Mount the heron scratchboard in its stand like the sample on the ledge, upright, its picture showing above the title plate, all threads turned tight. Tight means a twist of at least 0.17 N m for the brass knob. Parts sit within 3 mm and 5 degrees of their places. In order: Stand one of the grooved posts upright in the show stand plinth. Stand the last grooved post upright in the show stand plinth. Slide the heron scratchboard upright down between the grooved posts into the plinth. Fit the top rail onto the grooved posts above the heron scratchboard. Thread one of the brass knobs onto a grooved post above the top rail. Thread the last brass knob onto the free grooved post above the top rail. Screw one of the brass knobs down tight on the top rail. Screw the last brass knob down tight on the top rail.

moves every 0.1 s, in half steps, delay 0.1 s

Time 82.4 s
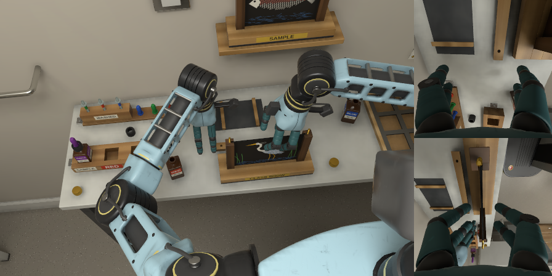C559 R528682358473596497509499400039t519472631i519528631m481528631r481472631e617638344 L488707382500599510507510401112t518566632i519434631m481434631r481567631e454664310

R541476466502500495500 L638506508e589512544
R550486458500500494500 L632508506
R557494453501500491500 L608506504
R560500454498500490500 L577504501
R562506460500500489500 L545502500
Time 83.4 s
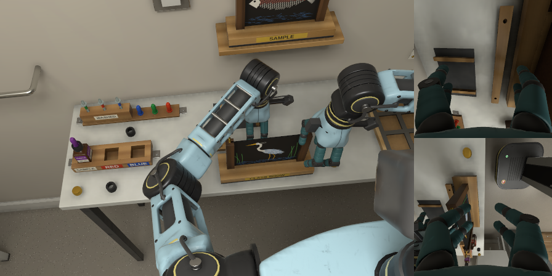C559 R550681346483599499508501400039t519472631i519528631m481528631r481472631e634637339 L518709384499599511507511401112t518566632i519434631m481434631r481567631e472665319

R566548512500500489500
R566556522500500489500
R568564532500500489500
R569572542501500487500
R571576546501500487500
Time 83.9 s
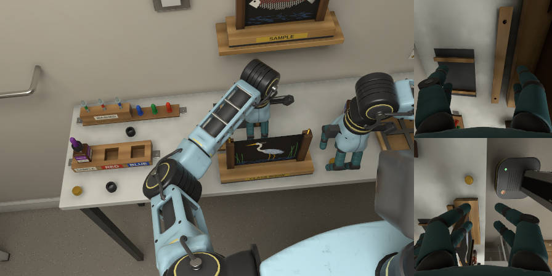C559 R564691349490599499508500400039t519472631i519528631m481528631r481472631e644639333 L518709384499599511507511401112t518566632i519434631m481434631r481567631e472666319

R569576549501500487500
R562564541502500489500
R545546530503500490500
R528528517
R514514508
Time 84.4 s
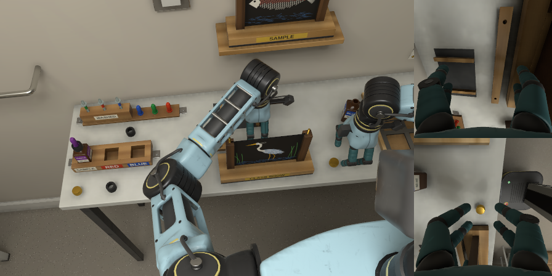C559 R578706359499600500508500400039t519472631i519528631m481528631r481472631e649643329 L519709384499599511507511401112t518566632i519434631m481434631r481567631e472666319

hold
hold
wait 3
R497498499 L497500497
R496500500
hold
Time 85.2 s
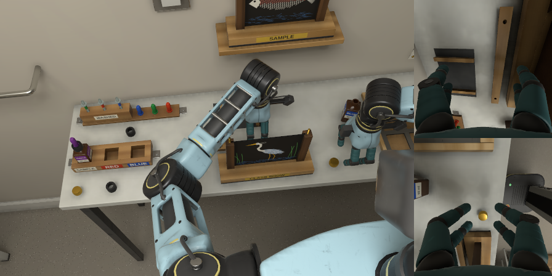C559 R579707360499600500508500400039t519472631i519528631m481528631r481472631e649643329 L518709384499599511507511401112t518566632i519434631m481434631r481567631e472666319

hold
hold
hold
L497504503
L496512508
R499498498 L497522514
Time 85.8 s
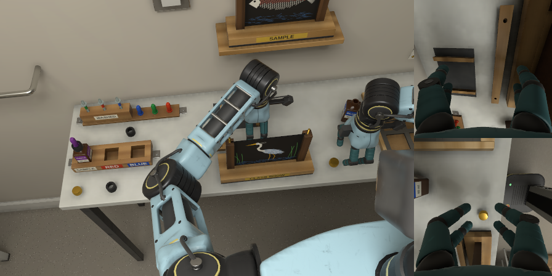C559 R579708360499600500508500400039t519472631i519528631m481528631r481472631e649643329 L518709384499599511507511401112t518566632i519434631m481434631r481567631e472666319

L497530514
L497532510500502500500
L500532504
L499532498
L499536498
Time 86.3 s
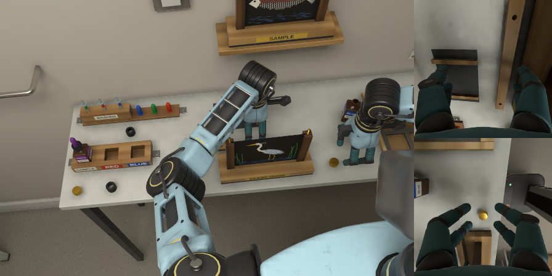C559 R579707360499600500508500400039t519472631i519528631m481528631r481472631e649643329 L518714387500600509506509401112t518568630i519434631m481434631r481567631e474665320

L497536499t501497501
L496534501t501496501
L496532508t501494502
L497528514
L496526517t502491504
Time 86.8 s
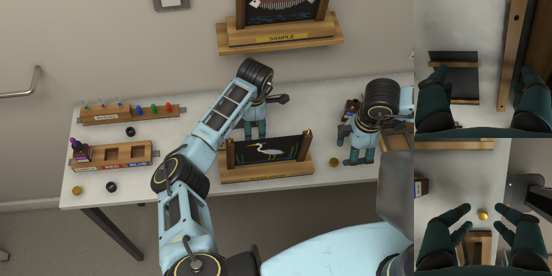C559 R579707360499600500508500400039t519472631i519528631m481528631r481472631e649643329 L518715388502600504506504400112t518573628i519434631m481434631r481567631e476664321

L496524517t502487506
Lt502483507
L497520510512498504500t501480509
Lt501476510
Lt501473511
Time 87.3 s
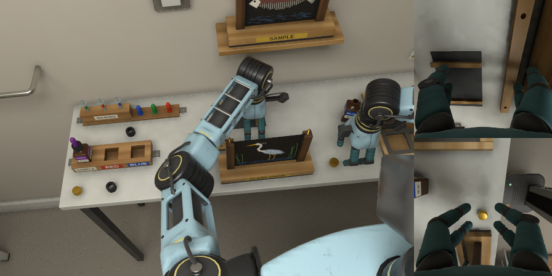C559 R579707359499600500508500400039t519472631i519528631m481528631r481472631e649643329 L518716390501600504506504400112t519579625i519434631m481434631r481567631e478663322

L498518505514498503500t501470511
Lt501468511
Lt501466511
Lt501463511
L496518508t501462511
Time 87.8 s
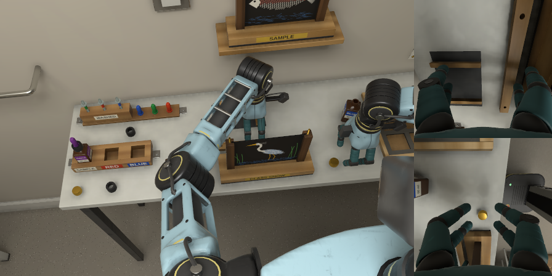C559 R579707359499600501508501400039t519472631i519528631m481528631r481472631e649643329 L518716390501600504505504400112t519577626i519434631m481434631r481567631e478663322

L497512503517498504500t500478507
L497500497517496504500t500494502e481520484
L497494493519496506500t500498501
L499490492517496504500t500501500
L499488492514498503500t500503499
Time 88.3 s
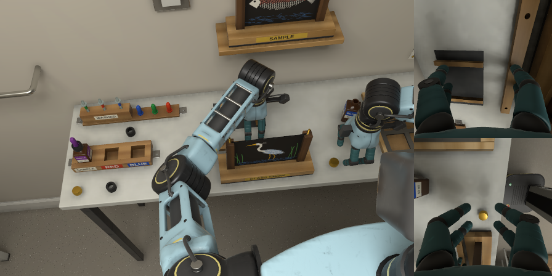C559 R579707360499600500508500400039t519472631i519528631m481528631r481472631e649643329 L518716390499599511507511401106t519556635i519434631m481434631r481567631e476665321

L499490492510500503500t500505499
Lt500506498
Lt500507497
Lt500506498
L499498498
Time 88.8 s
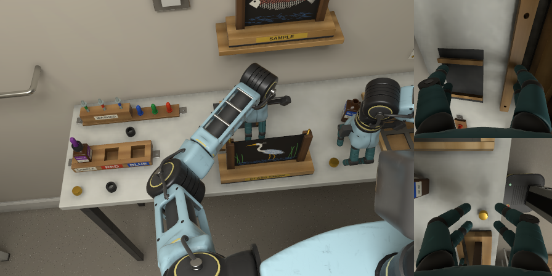C559 R579707360499600500508500400039t519472631i519528631m481528631r481472631e649643329 L517714390497599516507516402112t519563632i519434631m481434631r481567631e474666319

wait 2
L499498496
L499498492
L500500489
L500502487
L500504487
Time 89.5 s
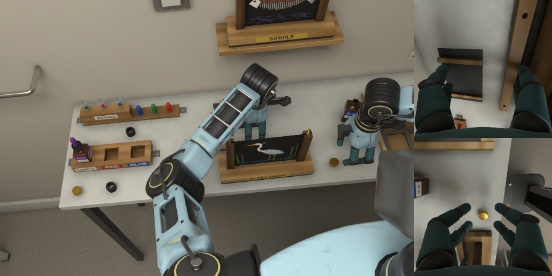C559 R579707360499600500508500400039t519472631i519528631m481528631r481472631e649643329 L517714389497599516507516402112t519566632i519434631m481434631r481567631e473666319

L498508490
L500510494
L499510498
L499506503
L498502505
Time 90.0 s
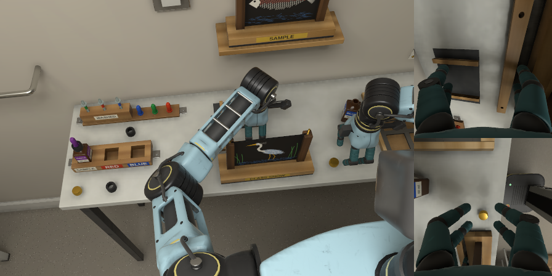C559 R579707360500600500508500400039t519472631i519528631m481528631r481472631e649643329 L518716388497599516507516402112t519566632i519434631m481434631r481567631e473667318

L498500511
L497500516t499500499
L498500518
L499498513
L499498509
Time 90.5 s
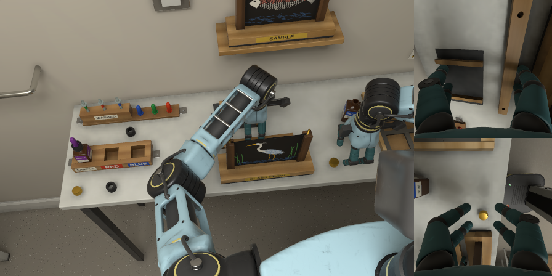C559 R579707360500600500508500400039t519472631i519528631m481528631r481472631e649643329 L517716390497599516507516402112t518566631i519434631m481434631r481567631e474666319

Lr500499500
hold
hold
L499496496t500494501i500506500m500506500r500494500
L500492496t500487500i500513500m500512500r500488500
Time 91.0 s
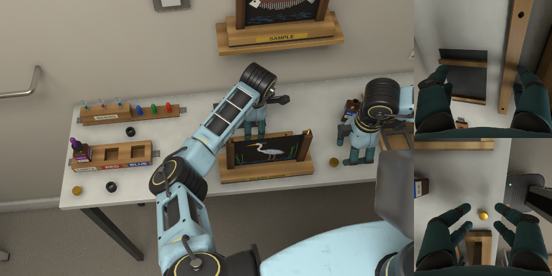C559 R579707360499600500508500400039t519472631i519528631m481528631r481472631e649643329 L517716392497599516507516402112t518566631i519434631m481434631r481566631e475665320

L500484494t500487500r500488500
L499474492t500489500i500511500m500511500r500489500
L498466484496500500500t500488500i500511500m500511500r500489500
L500464472490498497500t500488500i500512500m500511500r500489500
L501470457482498498500t500488500i500512500m500511500r500489500e499500498
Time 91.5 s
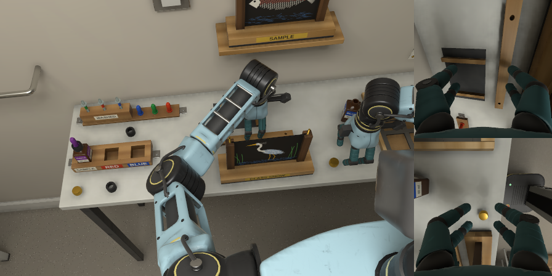C559 R579707360499600500508500400039t519472631i519528631m481528631r481472631e649643329 L517712390498599515507515401081t518547631i519451631m481450632r481550632e474665320

L501476446478498498500t500488500i500511500m500510500r500489500
L502486448478498498500t500488500i500512500m500511500r500489500
L502494459482500498500t500488500i500512500m500511500r500489500
L501498474489500498500t500488500i500512500m500511500r500489500e493492503
Lt500495500i500512500m500512500r500488500e491488505
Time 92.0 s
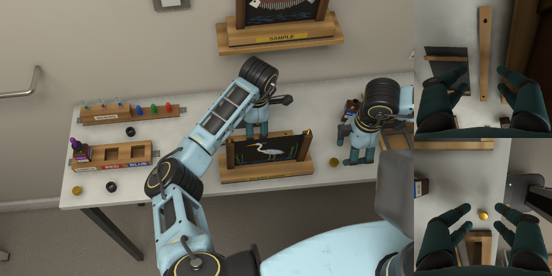C559 R579707360499600500508500400039t519472631i519528631m481528631r481472631e649643329 L518708381500600502508502400046t518529631i519467631m481465632r481534632e473665319

Lt500495500i500505500m500511500r500489500
Li500506500m500506500r500494500
Li500502499m500503499r500497499
Lt500490497i500516495m500515495r500485495
Lt500499500i500502500m500502500r500498500
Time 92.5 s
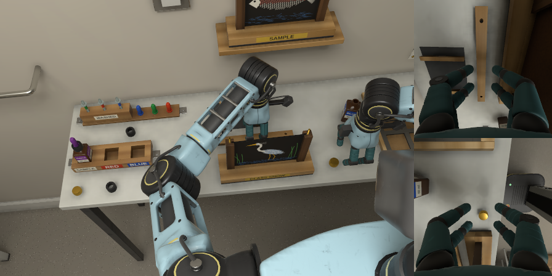C559 R579707360499600500508500400039t519472631i519528631m481528631r481472631e649643329 L518708380500600500508500400026t518521631i519478630m481478631r481522631e471664320

hold
L499502498
L499510498
L500524500m500499500r500502500
L498540501
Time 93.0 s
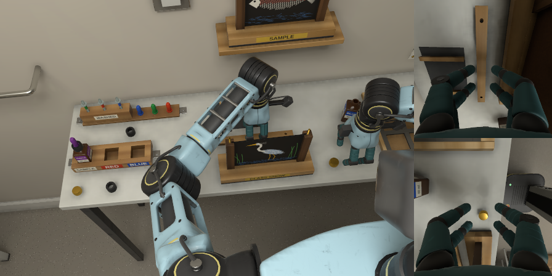C559 R579707360500600500508500400039t519472631i519528631m481528631r481472631e649643329 L518709380500600500509500400027t518521631i519479631m481478631r481521631e471664320

L498550501
L498552501
L500542500
L499530498
L499516498
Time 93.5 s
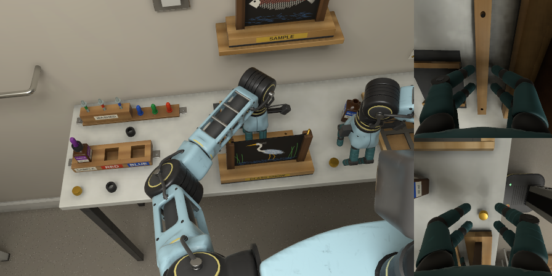C559 R579707360500600500508500400039t519472631i519528631m481528631r481472631e649643329 L518719381500600500509500400027t518522631i519479631m481478631r481522631e473666319

L499508496
hold
hold
hold
Lt500495500i500505500m500505500r500495500
hold
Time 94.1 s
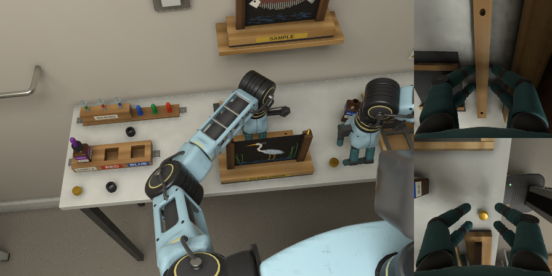C559 R579707360500600500508500400039t519472631i519528631m481528631r481472631e649643329 L518721381500600500508500400027t518521631i519479631m481478631r481522631e473667318

Lt500495500i500505500m500505500r500495500
Lt500495500i500506500m500505500r500495500
Lt500499500i500501500m500501500r500495500
Lt500494498i500509497m500509497r500492497
Lt500485493i500523489m500523489r500478490
Lt500477488i500535480m500535480r500467481
L499498498t500476487i500537477m500537477r500465478
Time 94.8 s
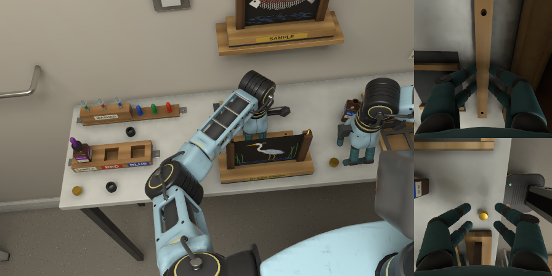C559 R579707360499600500508500400039t519472631i519528631m481528631r481472631e649643329 L518721381500600500508500400017t518516631i519483631m481483631r481516631e473667318

L499494498m500536478r500466479
L499490498
L499486498
L499484498t500478489
L499486498
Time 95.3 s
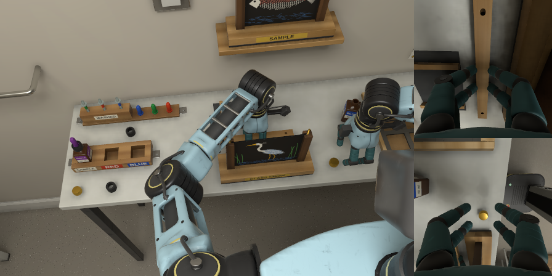C559 R579707360499600500508500400039t519472631i519528631m481528631r481472631e649643329 L518720381500600500508500400015t518515630i519483631m481483631r481515630e472666319

L499488498
hold
hold
hold
hold
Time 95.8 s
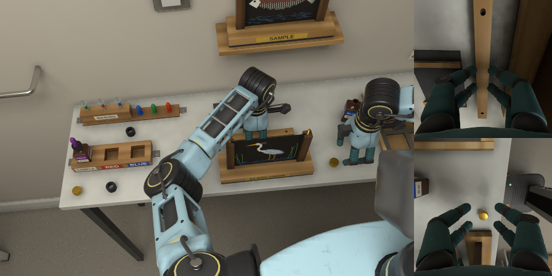C559 R579707360500600500508500400039t519472631i519528631m481528631r481472631e649643329 L518718381500600500508500400015t518515630i519483631m481483631r481515630e472666319

L499492498
L499484498
L499464498
L499442496
L502414495e501476515
L505392490e495462521
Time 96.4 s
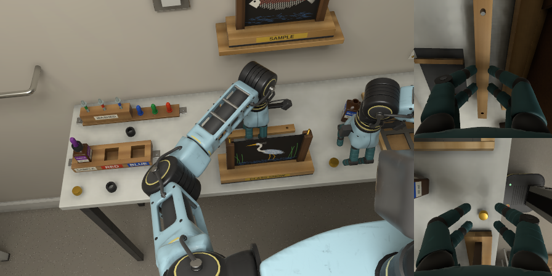C559 R579707360499600500508500400039t519472631i519528631m481528631r481472631e649643329 L518709381500600500509500400015t518515630i519483631m481483631r481515630e471663320

L511376477e484444525
L513372461e472426528
L518374440498500501500e463418522
L518380423e459410517
L517396415e461416510
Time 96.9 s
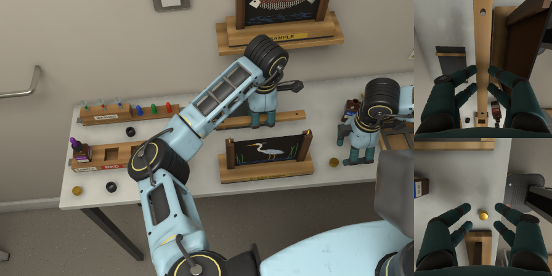C559 R579707360499600500508500400039t519472631i519528631m481528631r481472631e649643329 L521686374500600501508501400015t518515630i519483631m481483631r481515630e467653324

L513416416e465426504
L510448430e475446501
L508476448e482466498
L505498468e489482498
L503508484e493488498
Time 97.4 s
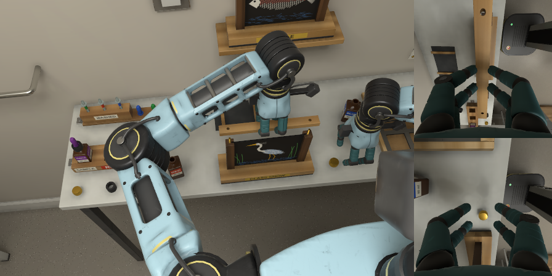C559 R579707360499600500508500400039t519472631i519528631m481528631r481472631e649643329 L524673360500600501508501400015t518515630i519483631m481483631r481515630e460639325

Le496488500
L499504496
hold
Le498490501
hold
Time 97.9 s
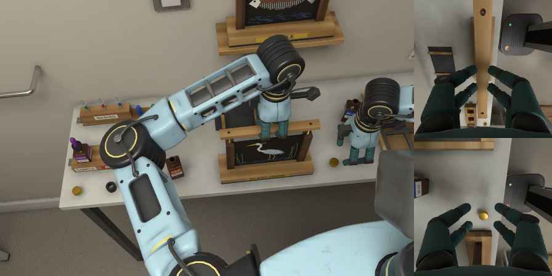C559 R579707360500600500508500400039t519472631i519528631m481528631r481472631e649643329 L524674359500600500508500400015t518515630i519483631m481483631r481515630e458637324

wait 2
L499500498
hold
L499504498
L501506497e497494499
L501510497502498499500e495490498
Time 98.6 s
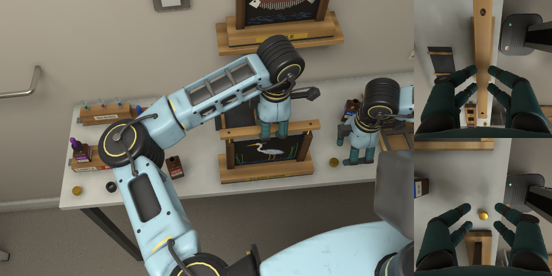C559 R579707360500600500508500400039t519472631i519528631m481528631r481472631e649643329 L524674359500600500508500400015t518515630i519483631m481483631r481515630e458636324

L501512497e496484500
Re499498503 L499514498e497494499
L499512498
L499512498
L499512496
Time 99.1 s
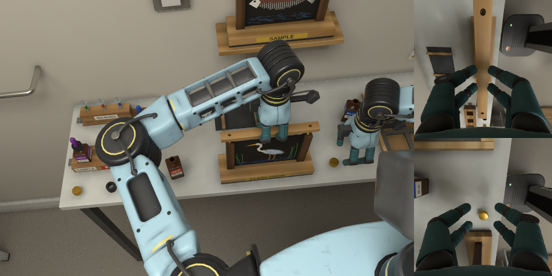C559 R579707360499600500508500400039t519472631i519528631m481528631r481472631e649643329 L524677359500600501509501400015t518515630i519483631m481483631r481515630e457635324

L499514496
L499512498
L499512498
L499512498
L501512497
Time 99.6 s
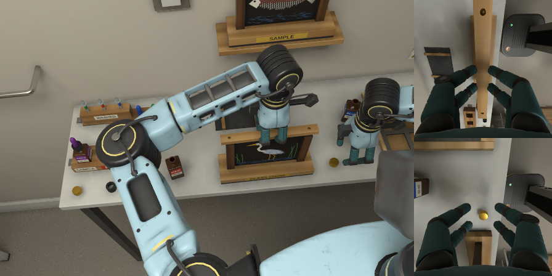C559 R579707360500600500508500400039t519472631i519528631m481528631r481472631e649643329 L524680359500600501509501400015t518515630i519483631m481483631r481515630e457636324

L501512497t500479490i500537476m500536477
L499510498
hold
hold
L499502496
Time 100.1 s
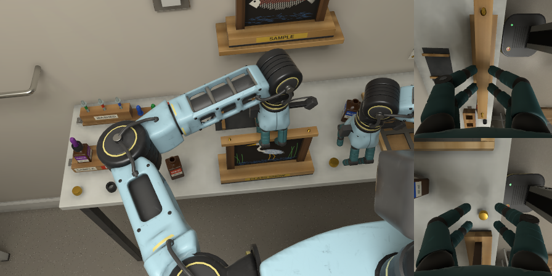C559 R579707360499600500508500400039t519472631i519528631m481528631r481472631e649643329 L525682359500600501509501400015t518515630i519484631m481484631r481515631e457637324

hold
hold
L499500498
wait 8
R499498496500494500500 Lt500489496i500520491m500520491r500481492
R496498495500486500500 Lt500500501i500499500m500499500r500500501
R493498494500470500500 L499494498t500502500i500498500m500498500r500502500
R491500493500456500500 L499486498t500504500i500496500m500496500r500504500
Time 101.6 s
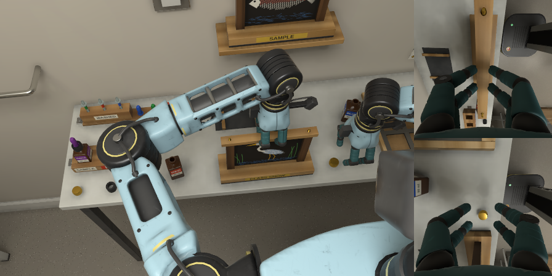C559 R579707360499600500511500401039t519472631i519528631m481528631r481472631e649643329 L525682359500600501509501400017t518516631i519483631m481483631r481516631e457637324

R490500491500442500500 L497470497t500510500i500490500m500490500r500511500
R488498490500432500500 L492456496500496500500t500512500i500490500m500489500r500512500
R488498490502426499500 L473452491500488500500t500508500i500493500m500493500r500508500
R488498490502424499500 L450456487500476500500
R488498490502424499500 L418474480500460500500
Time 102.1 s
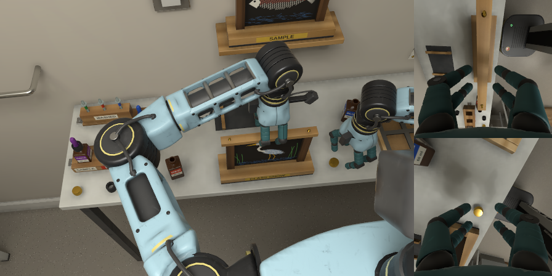C559 R577707358499600500550500413039t519472631i519528631m481528631r481472631e648642330 L523676359500600501512501401039t518528631i519473631m481472631r481527631e456634323

R487498488500422500500 L388492476500446500500
R485498489500422500500 L367510471500434500500
R485498489500422500500 L358520468500428500500
R487498488500424500500 L355526467498424501500
R489498489500426500500e488492509 L354532469498424501500
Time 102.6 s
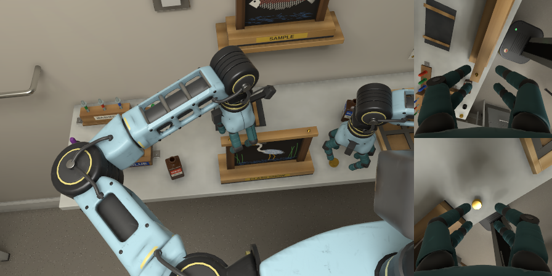C559 R574707356500600500588500453039t519472631i519528631m481528631r481472631e646642332 L501675354501600501547501412040t518528631i519472631m481472631r481528631e439634310

R490500491500430500500e488492509 L355538471498424501500
R491500493500438500500e490492508 L356542475498422501500
R493500494500452500500 L357544477498422501500
R496500495500468500500 L357546479499422503500
R499500496500482500500 L358546480501422502500
